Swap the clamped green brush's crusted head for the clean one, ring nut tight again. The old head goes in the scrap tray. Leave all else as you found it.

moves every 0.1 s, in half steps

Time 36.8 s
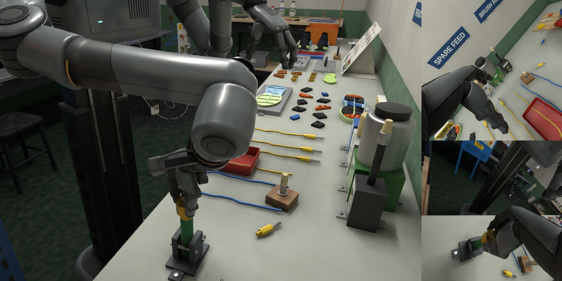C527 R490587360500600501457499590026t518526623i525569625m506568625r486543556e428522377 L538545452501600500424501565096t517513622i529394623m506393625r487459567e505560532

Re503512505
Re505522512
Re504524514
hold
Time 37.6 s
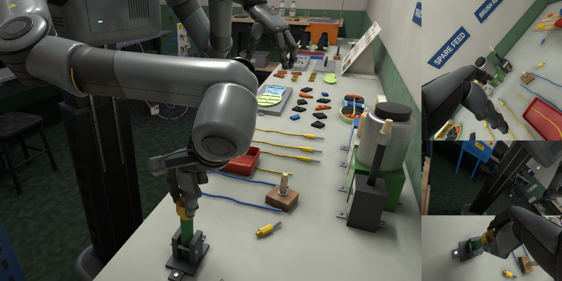C527 R490587360500600501457500590027t518525623i526569625m506569625r486543556e428526379 L538545452501600499424501565096t517513622i529394623m506393625r487459567e505560532

R501500501499508501500m500501500
R501500501499518501500t500499500i500502500m500501500e485492490
R501502501499542499500t500499500i500502500m500502499e462488477
R499502501497568497500t500498500i500503500m500503500
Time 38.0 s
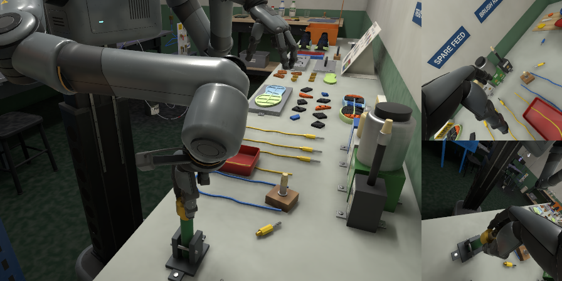C527 R491587360501600499479501598032t518523624i526573625m506571625r486543556e425525377 L538546453501600499424501565096t517513622i529394623m506393625r487459567e505560532

R496502502498588496500t500492500i501507500m500507500r500498504
R496502502497600495500t499493500i501505500m500505500r500499505
R496500502498604493500i500502500r500499505
R496500502498604493500t499499500m500501499r500499505
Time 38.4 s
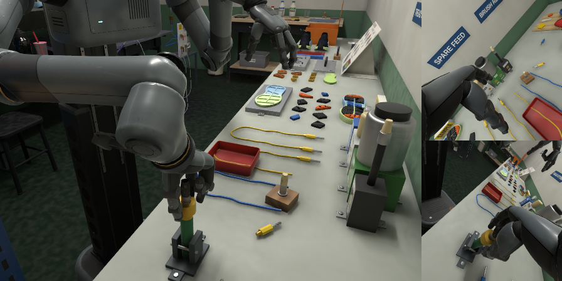C527 R490587360503600496550502587044t517516624i526577625m506576625r487542562e403530374 L538545453501600499424501565096t517513622i529394623m506393625r487459567e505560532

R499502501500606492500r500499505
R499502501499606492500t500501500r500499504
R499502501501604493500e414524531
R497500503502604491500
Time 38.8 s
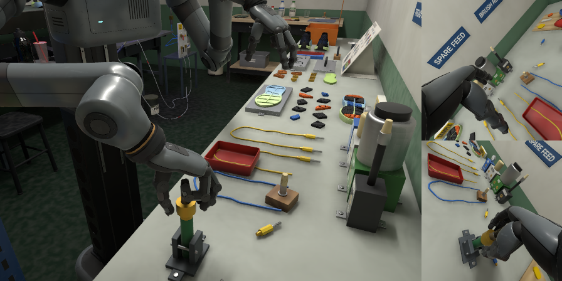C527 R490588360503600494597499526043t517517624i526577625m506577624r487540566e382534378 L538545453501600499424501565096t517513622i529394623m506393625r487459567e505560532

R500500503502604491500e455556554
R502500504504604493500
R503500503504604496500
R501500501504606496500
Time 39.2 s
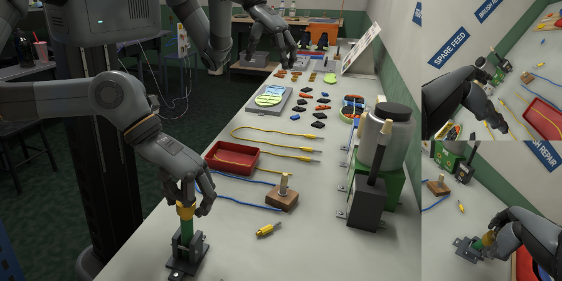C527 R490587360504600496587495451043t517517624i526577625m506577624r487540566e378548391 L538545453501600499424501565096t517513622i529394623m506393625r487459567e505560532

R501500499503606497500
R501500499503606500500
R500500500504606501500
R500500500504606504500
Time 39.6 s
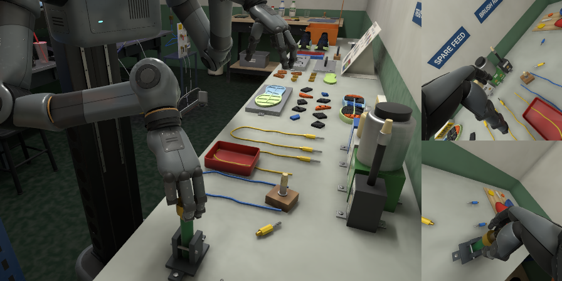C527 R490587360503600499527498404043t517517624i526577625m506577624r487540566e393560404 L538545453501600499424501565096t517513622i529394623m506393625r487459567e505560532

R499500499504606504500e611512535
R500498500502600504500
R499498501500564503500
hold
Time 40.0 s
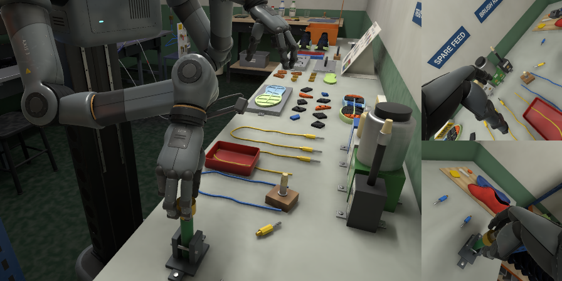C527 R490587360501600500471501404043t517517624i526577625m506577624r487540566e413562410 L539546453501600499424501565096t517513622i529394623m506393625r487459567e505560532

hold
R497500500
Rt500503500i500496499m500498500
Rt500508500i499490499m500492500
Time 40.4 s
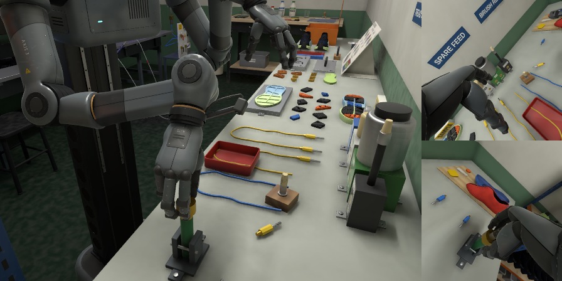C527 R490587360501600500470500404041t517518624i526575625m506576624r487540566e413562410 L538545453501600499424501565096t517513622i529394623m506393625r487459567e505560532

R500500500t500512500i499487500m500488500
Rt500511500i499489500m500488500
R499500501500498500500t500501499i500500499m500500499
R500502503501486501500t502515496i500494498m500496497r500500498
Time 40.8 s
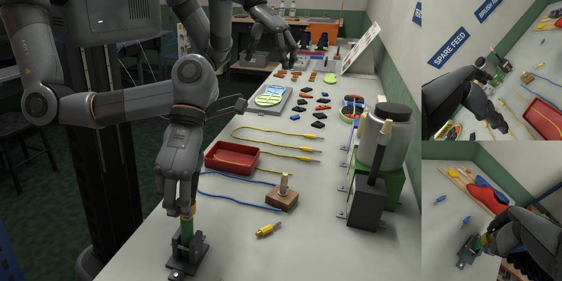C527 R490587359500600500472500404030t517523624i526570625m506570625r487540566e413562410 L538545452501600499424501565096t517513622i529394623m506393625r487459567e505560532

R500502503501468501500t503528490i499488496m500490495r500500497
R500498503500436500500t504532488i499483495m500485494
R500498500501408499500t503527490i499485495m500487495r500500497e407494466
R499496499501394499500t502522493i499486496m500487496r500500497
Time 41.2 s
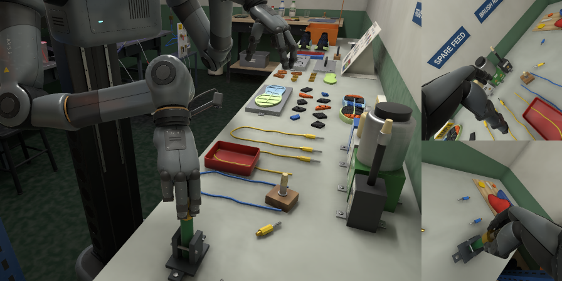C527 R490587360500600500525500403027t517526623i526569624m506570624r487541562e400562406 L538545453501600499424501565096t517513622i529394623m506393625r487459567e505560532

R500496500501390499500t503526491i499484496m500486495
R500496500501390499500t503530489i499483495m500484494r500500497
R500496500501392499500t504533487i499481495m500483494
R501496499503392500500r500501497
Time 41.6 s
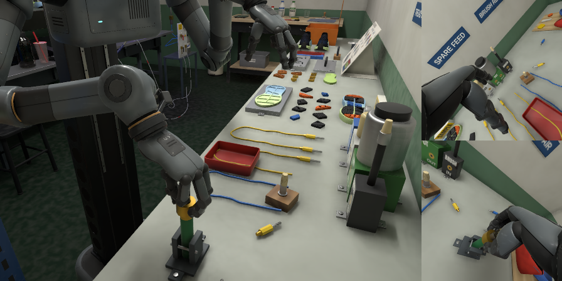C527 R490587360499600499583500444026t517526623i525568624m506569624r487541559e383554396 L538545452501600499424501565096t517513622i529394623m506393625r487459567e505560532

R501496499503392500500
R501496499501392499500t504534487r500501498
R501496499503390500500
R503496497503390500500
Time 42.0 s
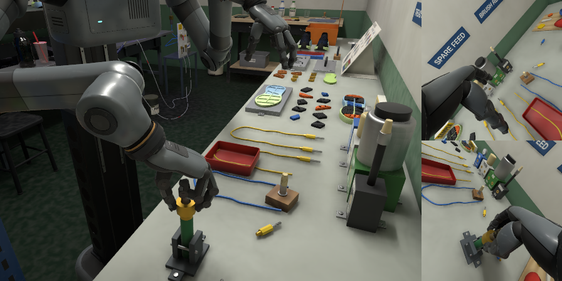C527 R490587360499600499597501523026t517525623i525568625m506568624r487542557e383539382 L538545452501600499424501565096t517513622i529394623m506393625r487459567e505560532

R504496498503390500500
R504496498503390500500
R504496498503392500500
R503494500501402501500
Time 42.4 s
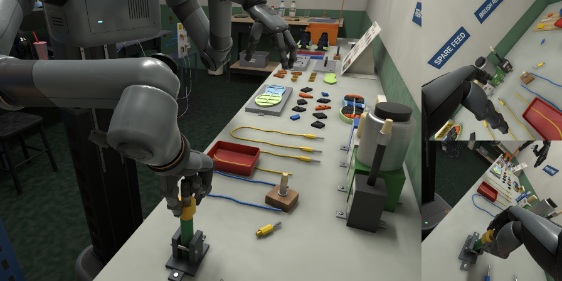C527 R490587360500600500542500591026t518525623i525568625m506568624r487542557e402533376 L538545452501600499424501565096t517513622i529394623m506393625r487459567e505560532

R504494501500416500500
R504494501500430500500
R501494501500444503500
R501494501500466503500
